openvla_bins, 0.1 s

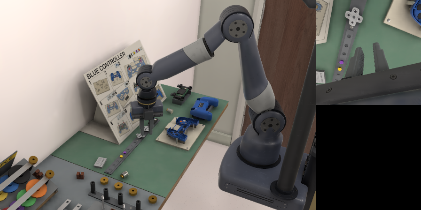R -42 97 1375, -3 86 52, 98 -8 19, 20. Base. Camera 858, 4 -86 -51

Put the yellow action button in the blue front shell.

113 136 116 128 119 123 47 128 128 128
